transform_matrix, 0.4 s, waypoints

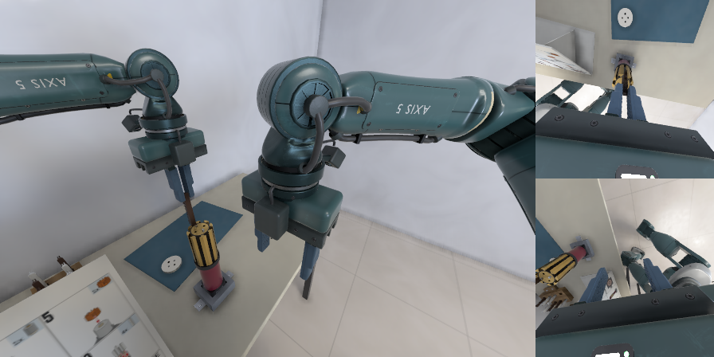R 287 -63 304, 0 1 -100, -71 -70 -1, 64. L 445 110 324, 0 0 -100, 71 -71 0, 10. Base. Head -9 29. Camera 119 -14 530, 86 -13 -49, -15 -99 0
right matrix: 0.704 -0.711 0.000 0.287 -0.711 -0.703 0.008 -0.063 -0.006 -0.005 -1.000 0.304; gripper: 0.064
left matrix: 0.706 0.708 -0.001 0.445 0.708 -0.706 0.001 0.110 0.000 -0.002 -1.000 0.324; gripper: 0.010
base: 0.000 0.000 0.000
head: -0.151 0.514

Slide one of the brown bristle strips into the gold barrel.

right matrix: 0.704 -0.710 0.000 0.287 -0.710 -0.704 0.007 -0.063 -0.005 -0.005 -1.000 0.304
left matrix: 0.706 0.708 -0.002 0.445 0.708 -0.706 0.002 0.109 0.000 -0.002 -1.000 0.300; gripper: 0.000
